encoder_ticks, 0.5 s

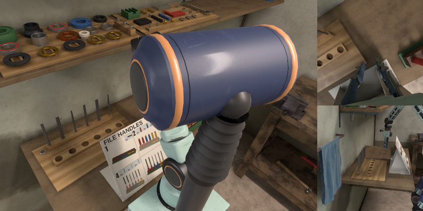R joints 1 35 -33 108 27 41 -35, 463 -229 149, 6 -5 -100, -25 -97 3, 38. Torso joints 418. Base. Camera -162 351 942, 52 -55 -65, -66 -74 9
2063,2441,1673,3276,2353,2513,1653,38,418,0,0,2048

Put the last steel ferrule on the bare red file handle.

1829,2420,1623,3346,2360,2458,1955,38,419,0,0,2048
